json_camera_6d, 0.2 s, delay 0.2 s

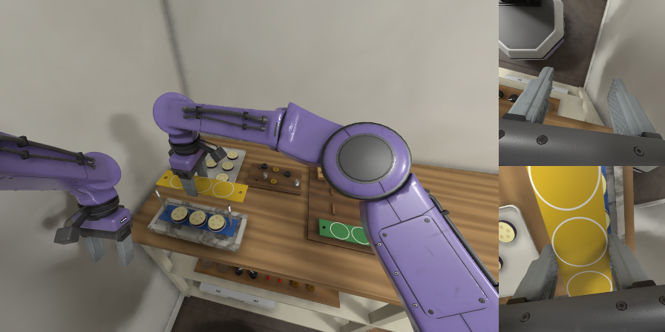R -144 47 529, 0 73 68, -24 66 -71, 57. L -324 214 451, -5 94 33, -99 -8 9, 64. Base. Head -3 43. Camera 1446, 0 -73 -68
{"right": {"position": [-0.144, 0.047, 0.529], "rotation": [0.971, 0.161, -0.179, -0.240, 0.662, -0.710], "gripper": 0.057}, "left": {"position": [-0.324, 0.214, 0.451], "rotation": [-0.112, 0.323, -0.940, -0.993, -0.080, 0.090], "gripper": 0.064}, "base": [0.000, 0.000, 0.000], "head": [-0.052, 0.749]}

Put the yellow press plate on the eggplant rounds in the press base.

{"right": {"position": [-0.174, 0.046, 0.519], "rotation": [0.971, 0.166, -0.173, -0.240, 0.664, -0.708], "gripper": 0.048}, "left": {"position": [-0.324, 0.214, 0.451], "rotation": [-0.114, 0.321, -0.940, -0.992, -0.083, 0.092], "gripper": 0.064}, "base": [0.000, 0.000, 0.000], "head": [-0.052, 0.749]}
